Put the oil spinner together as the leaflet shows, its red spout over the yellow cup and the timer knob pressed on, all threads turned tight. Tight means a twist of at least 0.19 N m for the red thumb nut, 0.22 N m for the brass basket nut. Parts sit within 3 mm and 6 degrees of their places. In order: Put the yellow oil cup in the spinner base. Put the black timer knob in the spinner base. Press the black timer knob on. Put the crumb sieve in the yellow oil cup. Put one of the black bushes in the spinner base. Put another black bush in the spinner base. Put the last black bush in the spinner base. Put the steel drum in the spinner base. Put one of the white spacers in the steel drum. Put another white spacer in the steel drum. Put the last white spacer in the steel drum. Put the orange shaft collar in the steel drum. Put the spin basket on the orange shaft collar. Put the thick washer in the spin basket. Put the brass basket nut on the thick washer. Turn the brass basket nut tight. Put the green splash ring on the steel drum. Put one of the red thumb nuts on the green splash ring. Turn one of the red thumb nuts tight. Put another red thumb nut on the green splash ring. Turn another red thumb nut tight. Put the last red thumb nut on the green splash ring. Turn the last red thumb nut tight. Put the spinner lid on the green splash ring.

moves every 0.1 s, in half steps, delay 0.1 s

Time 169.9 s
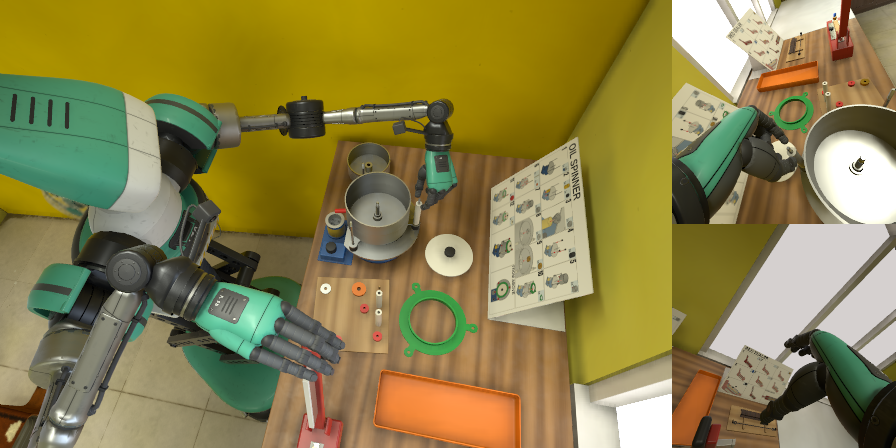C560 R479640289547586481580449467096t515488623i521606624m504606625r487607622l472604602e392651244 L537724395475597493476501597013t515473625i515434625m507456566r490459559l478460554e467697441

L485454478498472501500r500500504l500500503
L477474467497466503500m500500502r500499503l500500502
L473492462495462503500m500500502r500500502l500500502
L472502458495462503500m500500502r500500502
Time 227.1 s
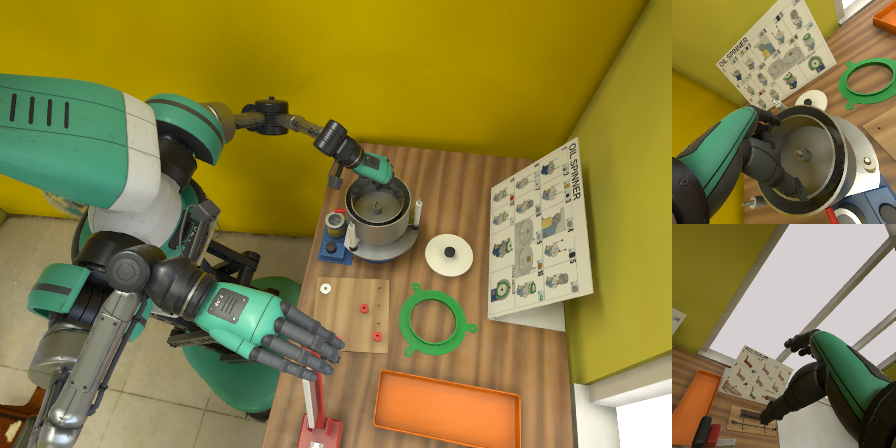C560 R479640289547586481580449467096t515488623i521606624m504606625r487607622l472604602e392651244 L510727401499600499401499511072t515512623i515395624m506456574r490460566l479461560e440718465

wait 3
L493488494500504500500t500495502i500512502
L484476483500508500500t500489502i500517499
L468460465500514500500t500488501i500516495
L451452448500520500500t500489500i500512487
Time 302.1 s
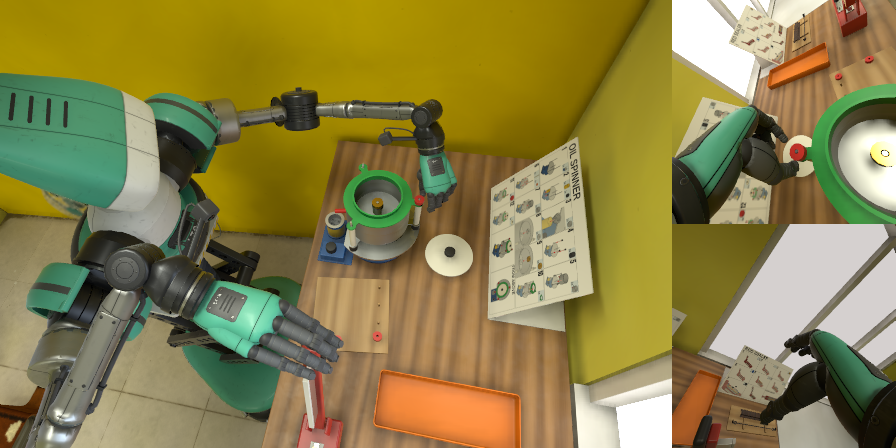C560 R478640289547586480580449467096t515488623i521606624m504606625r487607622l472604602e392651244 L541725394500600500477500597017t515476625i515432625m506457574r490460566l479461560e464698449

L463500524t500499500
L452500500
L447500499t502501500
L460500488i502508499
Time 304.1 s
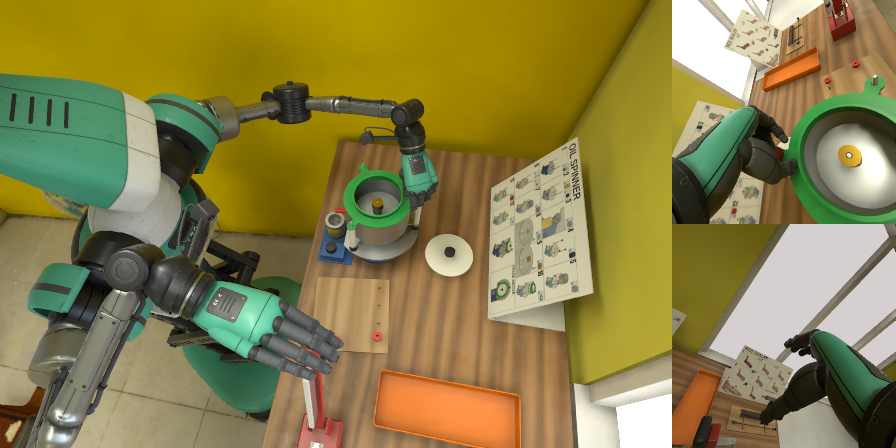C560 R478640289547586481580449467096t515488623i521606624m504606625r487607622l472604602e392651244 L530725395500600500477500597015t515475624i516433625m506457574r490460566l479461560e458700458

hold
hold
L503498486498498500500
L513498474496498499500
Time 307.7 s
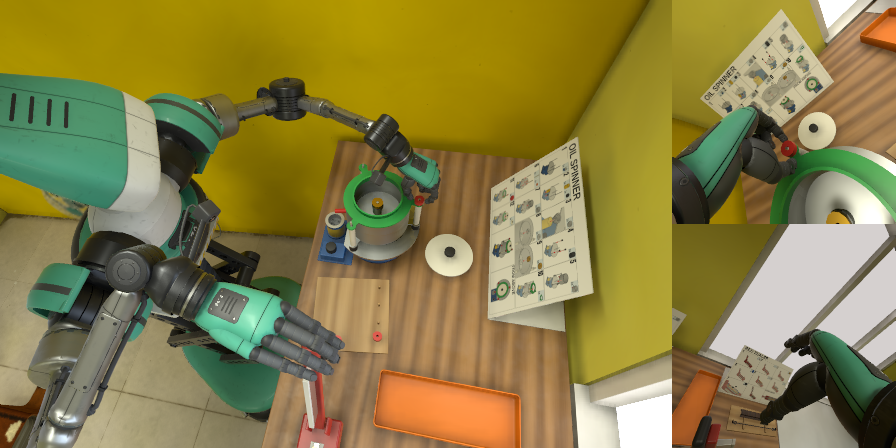C560 R479640289547586481580449467096t515488623i521606624m504606625r487607622l472604602e392651244 L536725396500600499403500526015t514474624i515432625m506456574r490460566l479461560e454700462

L500498498500468500500
hold
hold
hold
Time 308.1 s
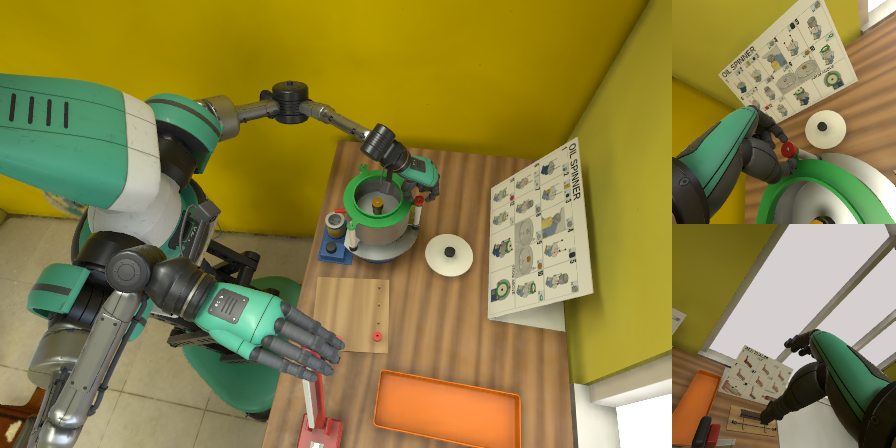C560 R479640289547586481580449467096t515488623i521606624m504606625r487607622l472604602e392651244 L536725396500600499400500505015t514474624i515432625m506456574r490460566l479461560e456701460

Lt500495500i500504500
hold
Li500504500
Lt501500500i500501500
Lt502487496i502513496m500500499r500500499l500500499
Lt503473490i504526490m500500497r500500497l500500497
Lt504464484i506535483l501500497
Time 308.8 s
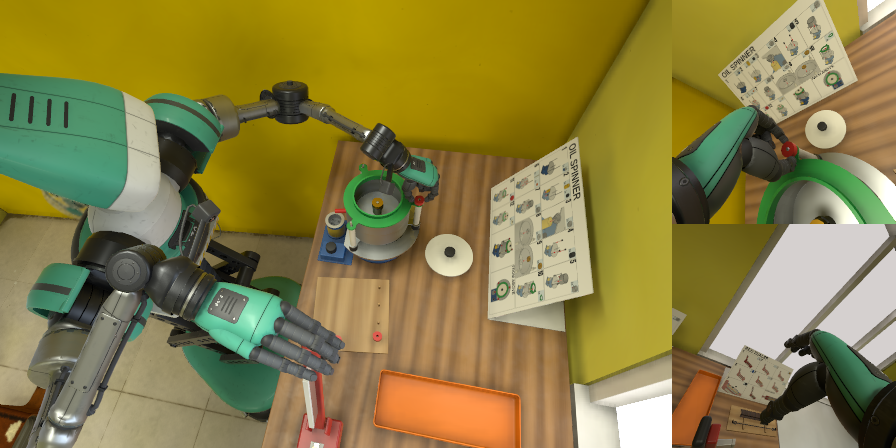C560 R479640289547586481580449467096t515488623i521606624m504606625r487607622l472604602e392651244 L536725396500600499400500505010t515471624i515435625m506457574r490460566l479461559e456701460

Lt505465484m500500497r500500497
Lt505468486i506530486m500500497r500500497l501499497
L499498498t505465484i506533483m500500497
Lt506462481i507536480m500500497r500500497l500500498
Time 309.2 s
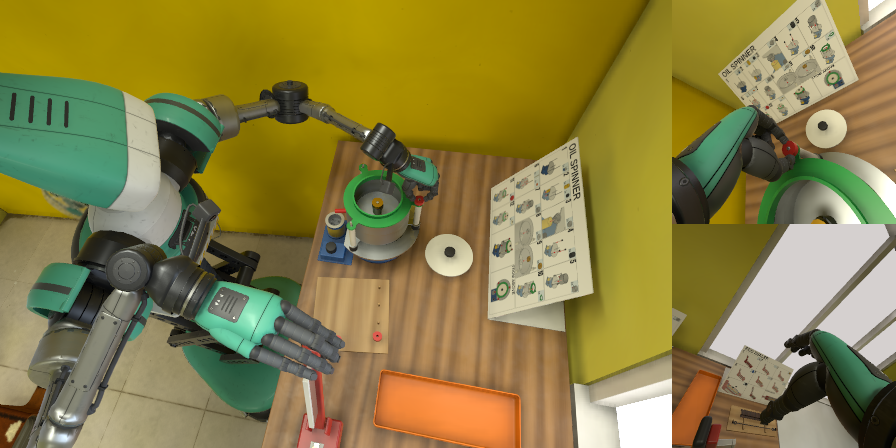C560 R479640289547586481580449467096t515488623i521606624m504606625r487607622l472604602e392651244 L536725396500600499400500505007t514468624i516437625m506456570r490460562l479461556e456701460

Lm500500497r500500497l500500498
Lm500500497l500500498
L499498498500504500500i507536481m500500497r500499498l500499498
L499498498500524500500
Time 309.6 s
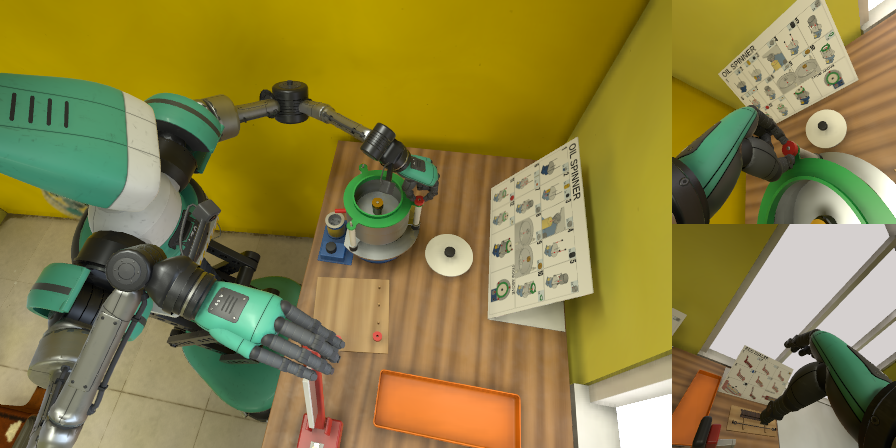C560 R479640289547586481580449467096t515488623i521606624m504606625r487607622l472604602e392651244 L536725396500600499400500505006t514468624i515437625m506456566r490460559l479460553e456701460

L499498496500546500500m500499498r500499499l500499499
L499498496500558500500
L499498496500560500500t505467484i506533483m500499499r499499499l500499499
L499498496498562500500t505463482i507536481
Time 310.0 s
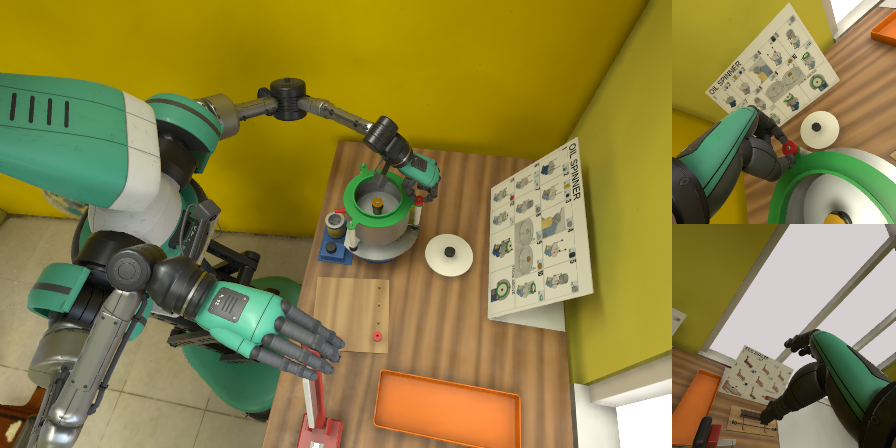C560 R479640289547586481580449467096t515488623i521606624m504606625r487607622l472604602e392651244 L536725396500600500405500530006t515468623i515437625m506456563r491459557l479459551e455700462

L497498495498562500500r499499499
L497498495498562500500r500498499
L497498495500558500500
L495498495500550500500
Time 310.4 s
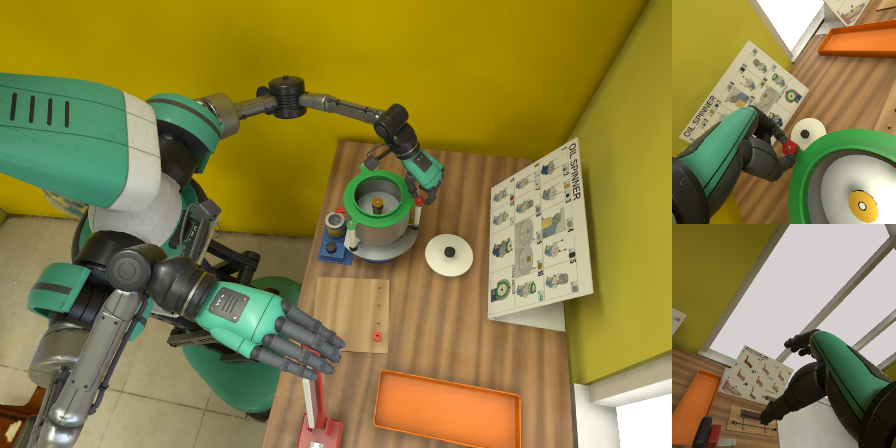C560 R479640289547586481580449467096t515488623i521606624m504606625r487607622l472604602e392651244 L536725396500600499425501567007t515467624i515437625m506455563r490458556l478458551e454699463

L495498495500540500500
L495498495500534502500
L495498495500530502500
L493498496500530502500
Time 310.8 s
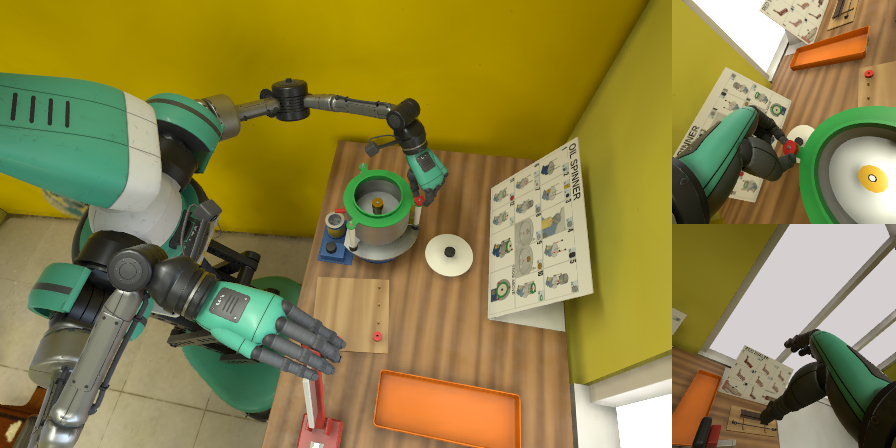C560 R479640289547586481580449467096t515488623i521606624m504606625r487607622l472604602e392651244 L537725396501600499448501585006t517467624i515437625m506455563r490457556l478458551e457699460

L493498496500532500500
L493498496500532500500i508537480
L493498496500530500500
L491498496500524502500
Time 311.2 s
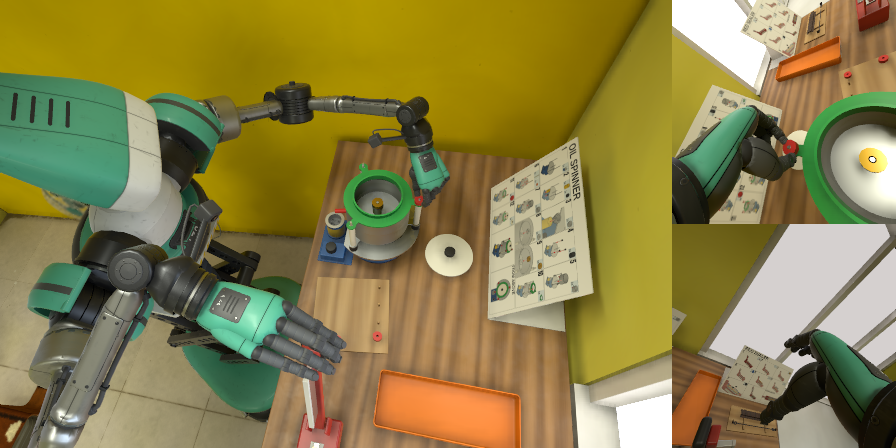C560 R479640289547586481580449467096t515488623i521606624m504606625r487607622l472604602e392651244 L537725396501600499466501594006t518467624i515437625m506455563r490457556l478458551e459699457

L491498496500518502500t501464482
L491498496501514502500
L491498496502512500500
L491498496502512500500
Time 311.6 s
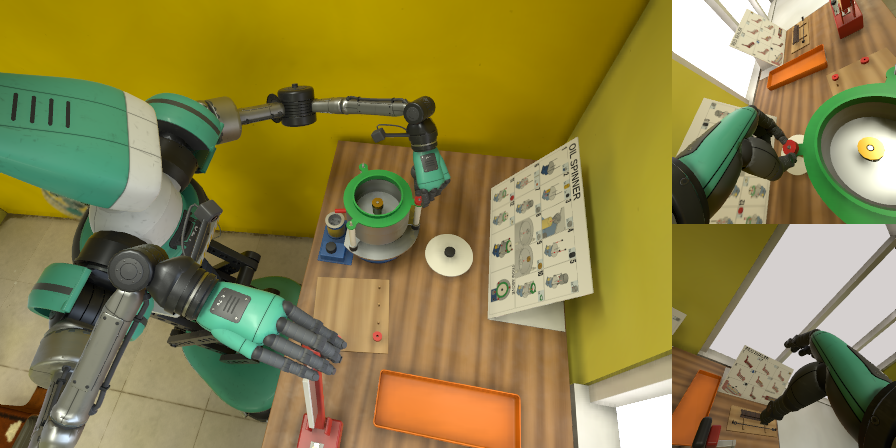C560 R479640289547586481580449467096t515488623i521606624m504606625r487607622l472604602e392651244 L537725396501600498478502598006t518467624i515437625m506455563r490457556l478458551e461699454

L490498498500512502500
L490498498500512502500
L490498498501512502500
L490498498502512500500t500464482
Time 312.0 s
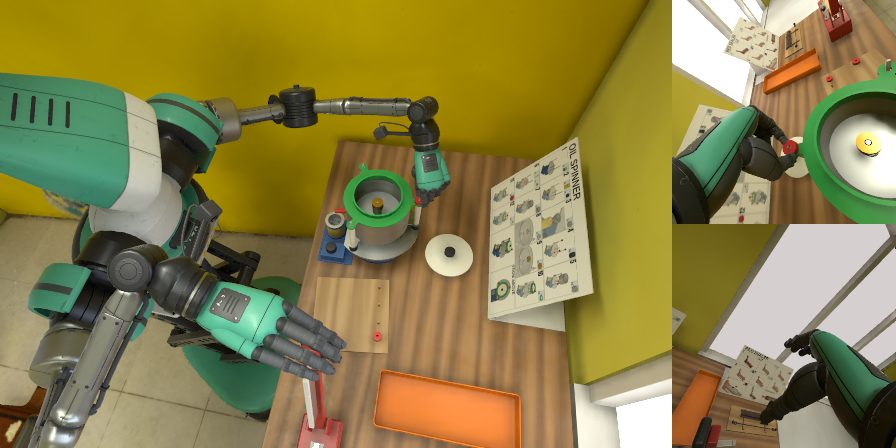C560 R479640289547586481580449467096t515488623i521606624m504606625r487607622l472604602e392651244 L537725396501600498485502599006t517467624i515437625m506455563r490457556l478458551e462698453

L490498498500512500500
L490498498500512500500
L490498498501512502500
L490498498501508502500
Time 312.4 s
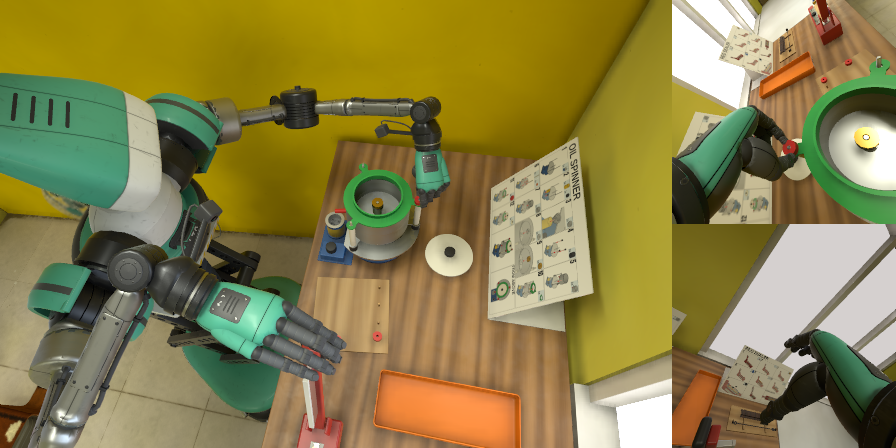C560 R479640289547586481580449467096t515488623i521606624m504606625r487607622l472604602e392651244 L537725396502600498492502600006t516467624i515437625m506455563r490457556l478458551e463698451

L490498498
hold
hold
L490498498501516502500
L488498499501528502500
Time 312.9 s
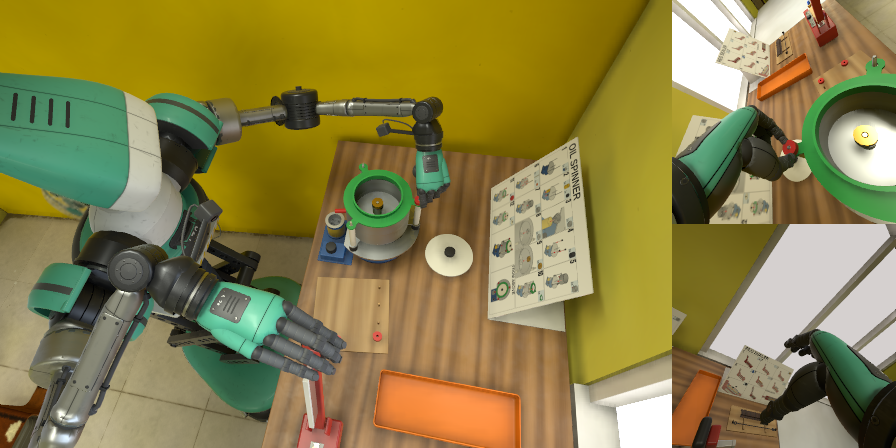C560 R479640289547586481580449467096t515488623i521606624m504606625r487607622l472604602e392651244 L537725396501600499495502600006t516467623i515437625m506455563r490457556l478458551e463698450

L488498499500534500500
L488498499500536500500
L488498499501536502500
L488498499501536502500
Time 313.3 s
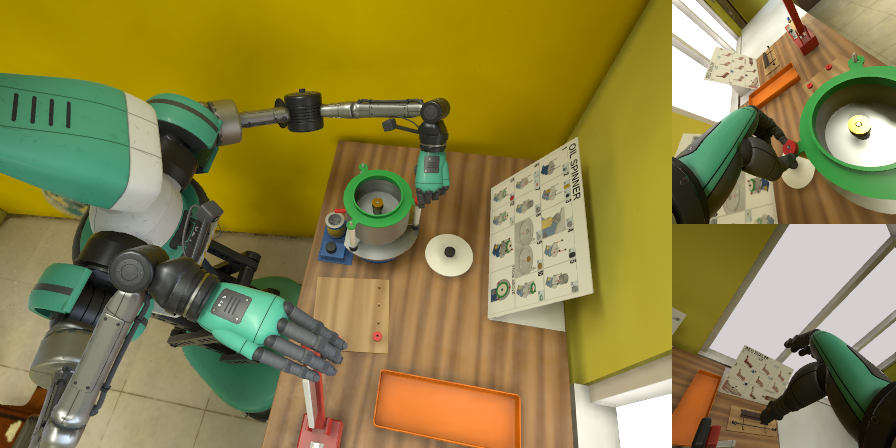C560 R479640288547586481580449467096t515488623i521606624m504606625r487607622l472604602e392651244 L537725395502600498514502599006t516467623i515437625m506455563r490457556l478458551e466696445

L488498499502536500500
L492498500502534500500t501464482i508538479
L494498500502524500500
hold
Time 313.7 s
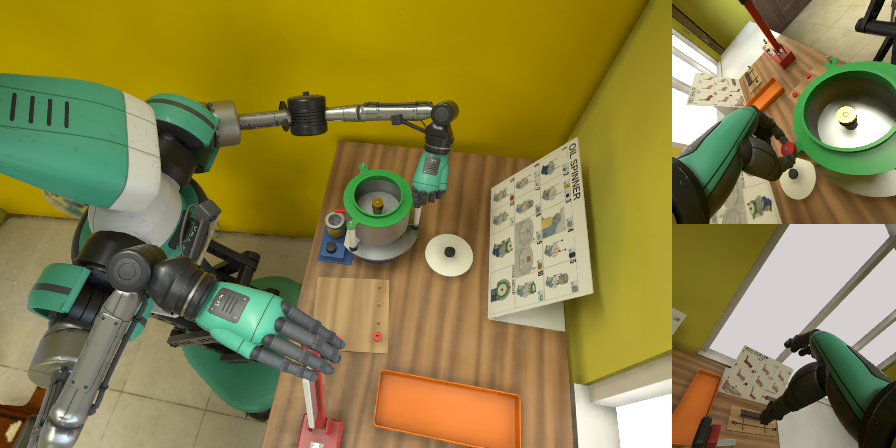C560 R479640289547586481580449467096t515488623i521606624m504606625r487607622l472604602e392651244 L536725395501600498536501593007t515468624i515437625m506455563r490457556l478458551e469692438

hold
hold
L494498500501514502500
L494500500501528502500
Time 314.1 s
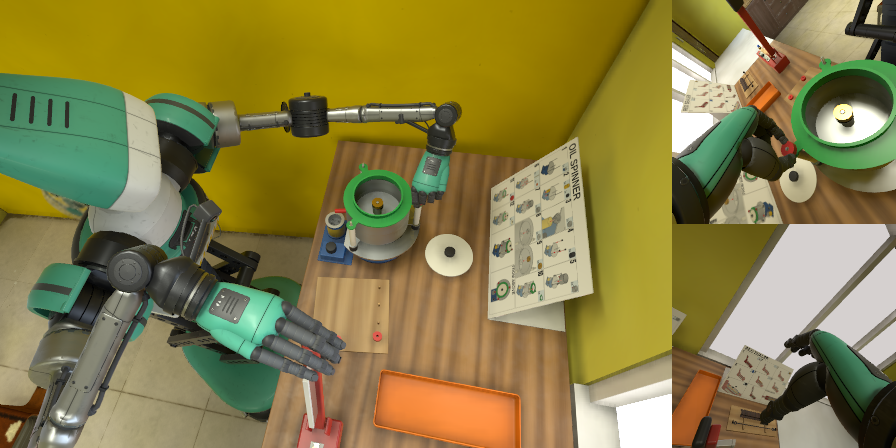C560 R479640289547586481580449467096t515488623i521606624m504606625r487607622l472604602e392651244 L536725395501600498540501592007t516468624i515437625m506455563r490457556l478458551e470691437

L494500500502534500500
L494500500502534500500
L494500500502536500500t497463481
L493500502502534500500
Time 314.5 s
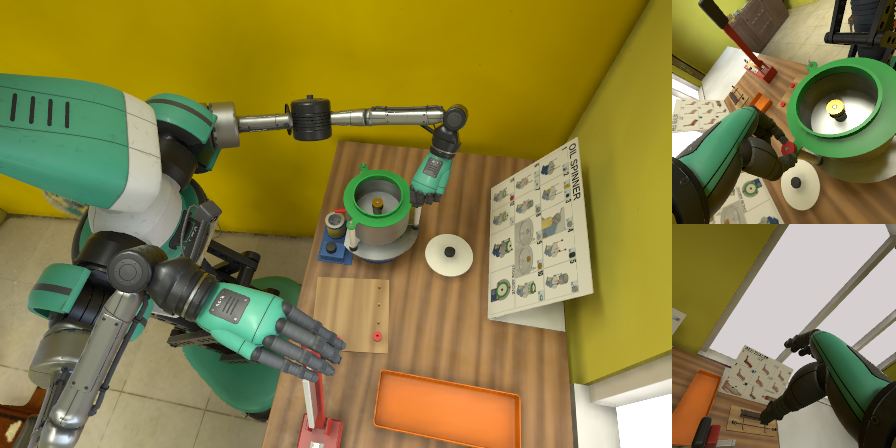C560 R479640288547586481580449467096t515488623i521606624m504606625r487607622l472604602e392651244 L537725395501600498557501582007t519468624i515437625m506455563r490457556l478458551e473686429

L493498502502522500500
hold
hold
L493500502501504502500
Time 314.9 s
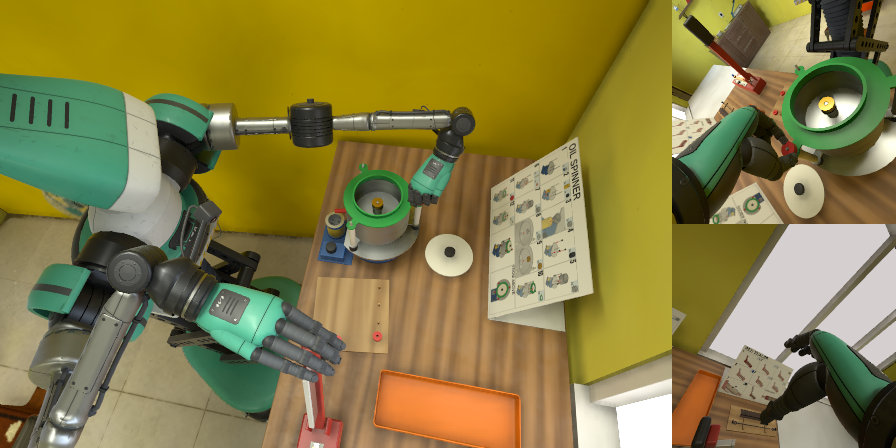C560 R479640288547586481580449467096t515488623i521606624m504606625r487607622l472604602e392651244 L537725395502600498568500573007t519468624i515437625m506455563r490457556l478458551e474679419

Lt494463481
hold
hold
L498498500500500500500
